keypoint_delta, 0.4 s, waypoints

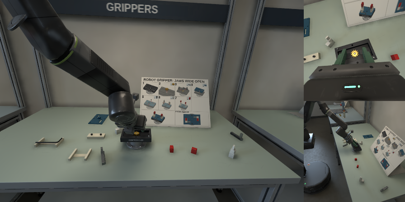R -59 313 543, 12 71 70, 99 0 -17, 49. Base. Camera 396, 1 32 95, 100 -4 0

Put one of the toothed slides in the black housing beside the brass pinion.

R500492498500500500500500500 B500501500
